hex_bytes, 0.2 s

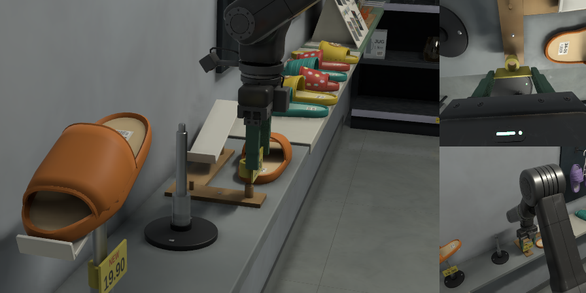R 71 378 1122, 0 100 0, 27 0 96, 69. Camera 464, 1 31 95, 100 -2 0

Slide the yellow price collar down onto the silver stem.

8836AC62E800800800765
